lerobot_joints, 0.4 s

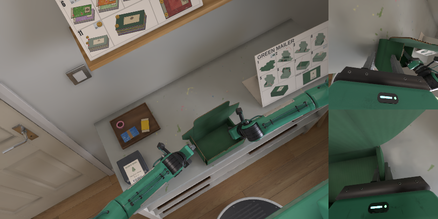R joints 63 35 -105 109 23 -69 94, 545 -123 22, 53 1 -85, 2 -100 0, 9. L joints 81 52 -115 117 53 -28 90, 523 139 115, 32 -53 -79, 3 -82 57, 47. Torso joints 731. Base. Camera 181 282 1186, 48 -12 -87, -47 -87 -14
{"right_j1.pos": 62.9, "right_j2.pos": 35.3, "right_j3.pos": -104.7, "right_j4.pos": 109.0, "right_j5.pos": 22.8, "right_j6.pos": -68.9, "right_j7.pos": 93.6, "right_grip.pos": 8, "left_j1.pos": 81.4, "left_j2.pos": 52.3, "left_j3.pos": -115.0, "left_j4.pos": 117.1, "left_j5.pos": 53.1, "left_j6.pos": -28.1, "left_j7.pos": 89.8, "left_grip.pos": 42, "t1.pos": 731.3, "forward.pos": 0.0, "left.pos": 0.0, "turn_left.pos": 0.0}

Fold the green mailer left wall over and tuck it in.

{"right_j1.pos": 62.8, "right_j2.pos": 35.4, "right_j3.pos": -104.9, "right_j4.pos": 109.1, "right_j5.pos": 22.1, "right_j6.pos": -68.7, "right_j7.pos": 93.6, "right_grip.pos": 0, "left_j1.pos": 65.7, "left_j2.pos": 47.1, "left_j3.pos": -101.7, "left_j4.pos": 118.2, "left_j5.pos": 19.8, "left_j6.pos": -43.4, "left_j7.pos": 111.8, "left_grip.pos": 55, "t1.pos": 731.2, "forward.pos": 0.0, "left.pos": -0.1, "turn_left.pos": 0.0}
